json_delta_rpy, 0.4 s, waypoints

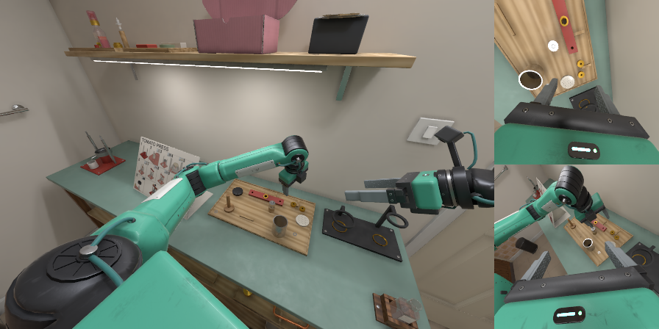R 510 -17 385, 13 81 -58, 91 -33 -25, 110. L 643 172 192, 28 -3 -96, 91 -30 28, 75. Base. Camera 128 50 658, 67 46 -58, 56 -83 0

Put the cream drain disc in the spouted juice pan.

{"right": {"position": {"x": 0.1, "y": -0.6, "z": -0.1}}, "left": {"position": {"x": 6.4, "y": -71.7, "z": -136.6}, "rotation": {"roll": 1.6, "pitch": 16.5, "yaw": 3.7}}, "base": {"forward": 0.1, "left": -0.2, "turn_left": 0.0}}
